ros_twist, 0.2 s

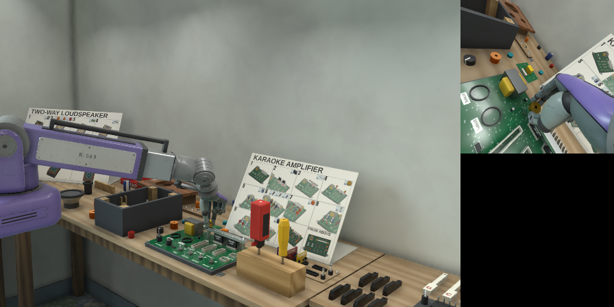R 613 -185 74, -1 1 -100, 90 44 0, 17, tips 14 31 122, 24 62 123, 6 64 123, -8 28 66, -17 30 57. Base. Camera -519 -1331 646, 72 67 -21, 69 -73 3

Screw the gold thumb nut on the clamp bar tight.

twist: {linear: {x: 0.004, y: 0.001, z: 0.001}, angular: {x: 0.00, y: 0.02, z: -1.91}}
gripper: {position: 0.002}
thumb: {thumb_x: 0.000, thumb_y: 0.000, thumb_z: 0.000}
index: {index_x: 0.000, index_y: 0.000, index_z: 0.000}
middle: {middle_x: 0.000, middle_y: 0.000, middle_z: 0.000}
ring: {ring_x: 0.000, ring_y: 0.000, ring_z: 0.000}
little: {little_x: 0.000, little_y: 0.000, little_z: 0.000}
cmd_vel: {linear: {x: 0.000, y: 0.000}, angular: {z: 0.00}}
